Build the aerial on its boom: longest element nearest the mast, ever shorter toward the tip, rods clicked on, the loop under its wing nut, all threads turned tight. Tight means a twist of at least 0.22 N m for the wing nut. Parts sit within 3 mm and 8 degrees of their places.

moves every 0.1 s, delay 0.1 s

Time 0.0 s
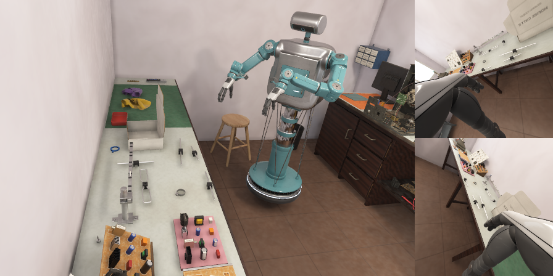C529 R547667704500600500437500422096t515488623i521606624m504606625e571646790 L604655636500600500563500578096t515512623i521394624m504394625e691621644

hold
B501501499
B503504496
B507508492
B511512488
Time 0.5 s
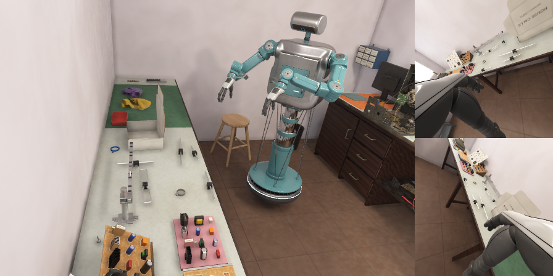C529 R547667703500600500436500423096t515488623i521606624m504606625e572646789 L603655635500600500564500577096t515512623i521394624m504394625e690621641

B514516484
B518520480
B521523476
B524526473
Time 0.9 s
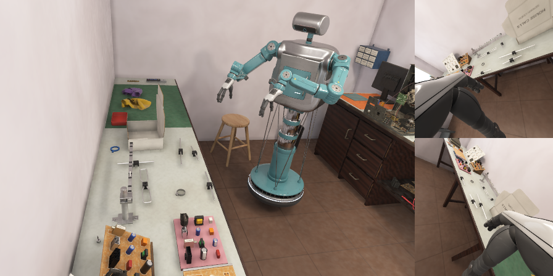C529 R545667700500600500432500427096t515488623i521606624m504606625e576646784 L598655629500600500568500573096t515512623i521394624m504394625e685621629

B527530470
B530533466
B533535463
B536538461
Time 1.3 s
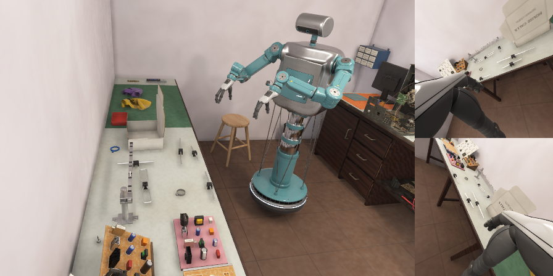C529 R543667694500600500425500434096t515488623i521606624m504606625e582646775 L588655618500600500575500566096t515512623i521394624m504394625e675621610

B539541458
B541543455
B542545453
B544546451
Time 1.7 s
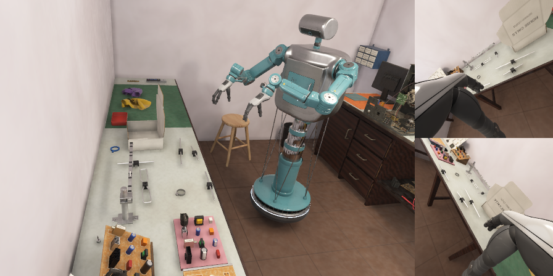C529 R539667688500600500416500445096t515488623i521606624m504606625e589646762 L572655606500600500584500555096t515512623i521394624m504394625e657621586

B546548450
B547549448
B548550447
B550551446
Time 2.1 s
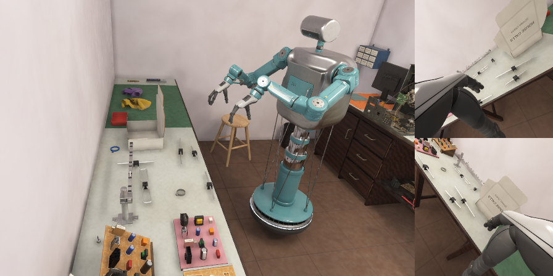C529 R532667680500600500408500462096t515488623i521606624m504606625e594646746 L550655593500600500592500538096t515512623i521394624m504394625e633621561

B550552446
B550552445
B550552445
B550552446
